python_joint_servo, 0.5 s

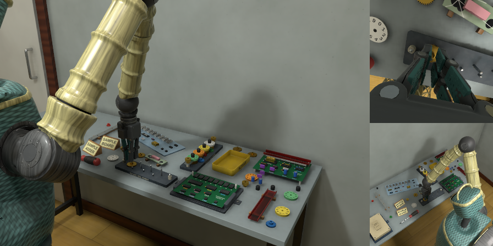R joints 147 13 20 132 -51 -28 65, 535 -133 60, 1 1 -100, -12 -99 -1, 11. Torso joints 546. Base. Camera -483 -908 715, 82 43 -38, 46 -89 0
arm.servo_j([2.567, 0.230, 0.349, 2.311, -0.889, -0.486, 1.129])
arm.gripper.move(0.011)
torso.move(0.546)
base.move(0.000, 0.000, 0.000)

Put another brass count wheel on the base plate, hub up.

arm.servo_j([2.527, 0.271, 0.431, 2.140, -0.802, -0.652, 1.028])
arm.gripper.move(0.044)
